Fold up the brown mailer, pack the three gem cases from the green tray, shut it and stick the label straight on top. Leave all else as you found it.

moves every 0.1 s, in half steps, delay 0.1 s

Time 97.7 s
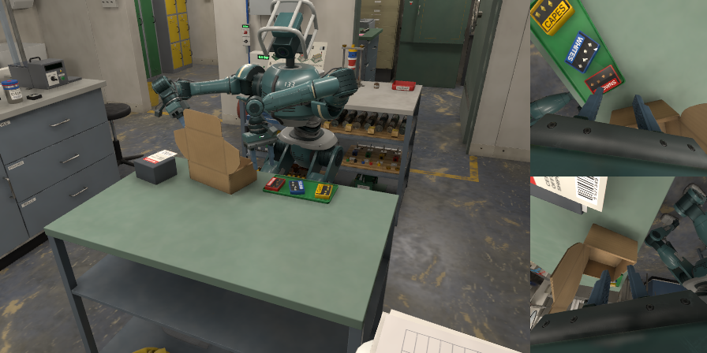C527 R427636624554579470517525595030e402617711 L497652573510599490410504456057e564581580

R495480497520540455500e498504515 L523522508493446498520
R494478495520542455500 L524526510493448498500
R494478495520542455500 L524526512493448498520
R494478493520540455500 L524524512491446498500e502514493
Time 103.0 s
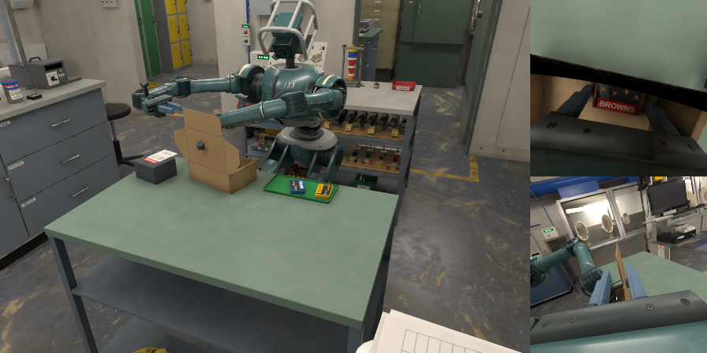C527 R420606600577500437437504423027e404612705 L445673593486597483423500563091e524600589

hold
hold
hold
L501454504e505472503
L506410507e512446505
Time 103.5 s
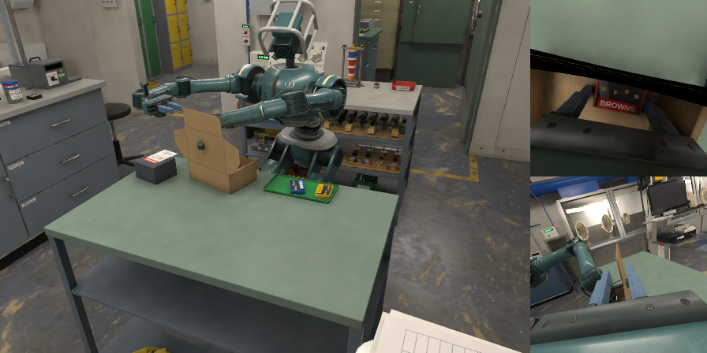C527 R420606600577500437437504423027e404612705 L445669594486597483422500563091e525598589

L517398514
L531412514502496499500
L556440492502476499500
L578468467499456498500
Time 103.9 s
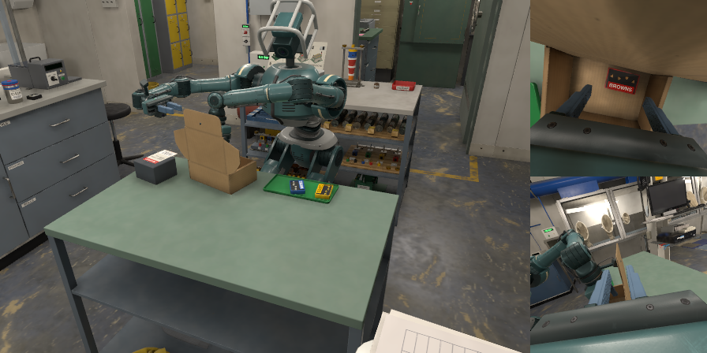C527 R420606600577500437437504423027e404612705 L453650595487598482418500557091e533587587

L590490451499446498500
L592498444500444500500
L594502444500444500500e574486481
Re501494502 L595502446499444498500
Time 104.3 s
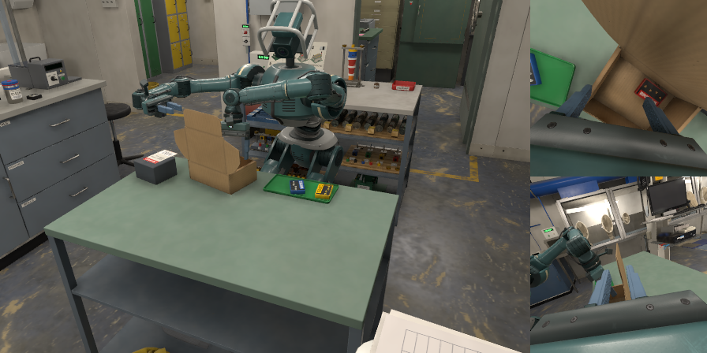C527 R420606600577500437437504423027e404612705 L473648583496598479402500518091e549583582

L595500446499444498500
L595502447499444498500
L599508455498442499500
L602512464498442501500
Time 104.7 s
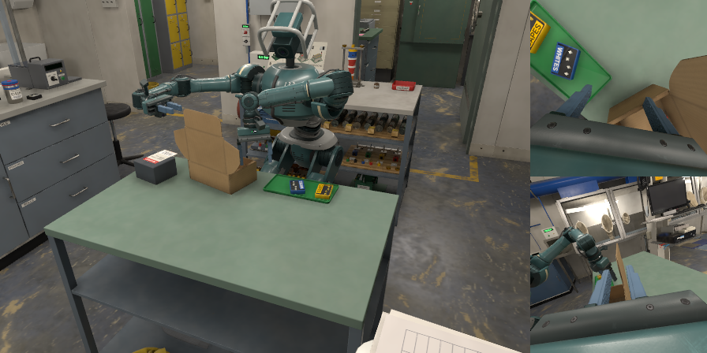C527 R420606600577500437437504423027e404611705 L495649572506597478403500475091e565583579

L602516472500444500500
L604522478499444498503e578512502
L605524480499444498500e579514506
L603522483499446498500
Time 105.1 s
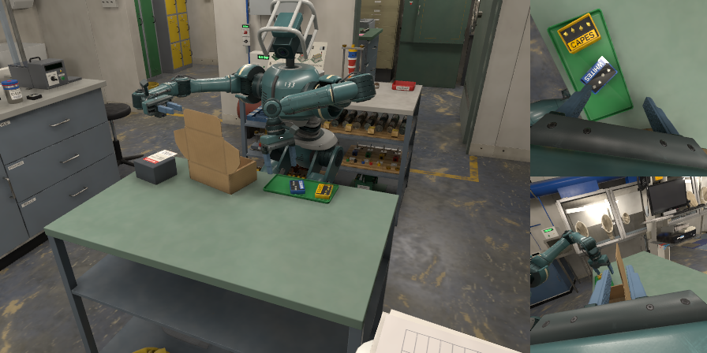C527 R420606600577500437437504423027e404611705 L518654567515597483423500436094e584586580

L603522483500446500500e586538510
L603524483500444500500e587552514
L603524483499444498500
L596522485499448498500
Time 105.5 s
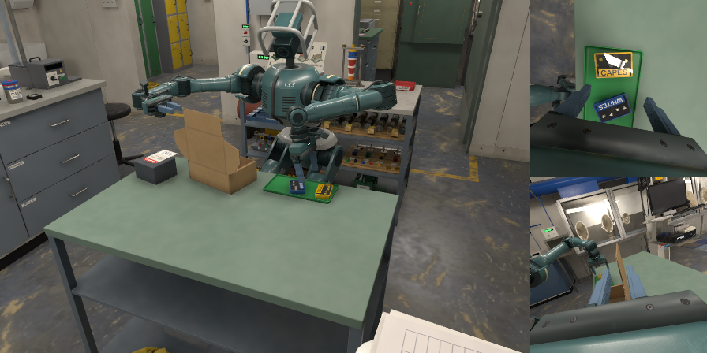C527 R420606600577500437437504423027e404611705 L538658563519598490452500412094e599593582

L558512492499468498500
hold
hold
hold
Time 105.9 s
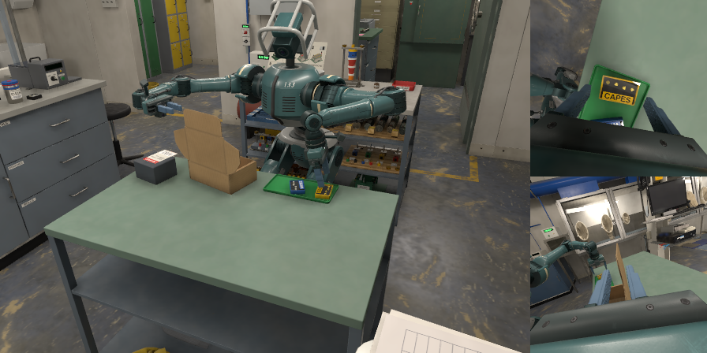C527 R420606600577500437437504423027e404611705 L549661562522597494470501405094e609599586

L505528496500498500500
L508552493500496500500e503524497
L505550494
L501536498500500500476
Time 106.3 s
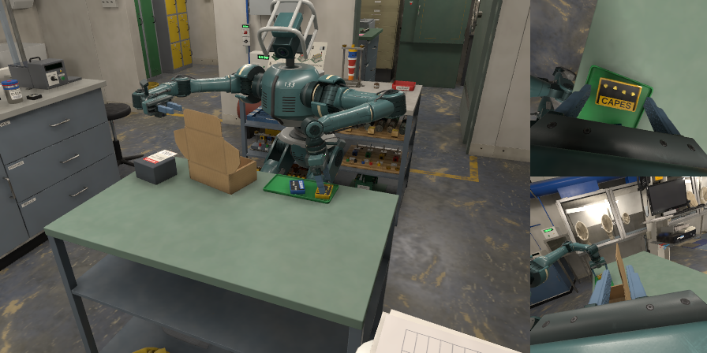C527 R420606600577500437437504423027e404611705 L550669561522597494472501404094e609602585

L500518500498500501500
L500506500
hold
hold
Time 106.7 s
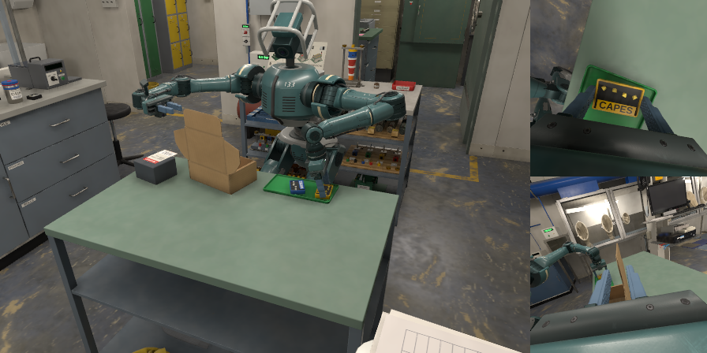C527 R420606600577500437437504423027e404611705 L550671561522597494472500404079e608603585

hold
L498494501
L490464501500504500500
L476434505500510500500
L446438509500528500500
L417460514502548499500
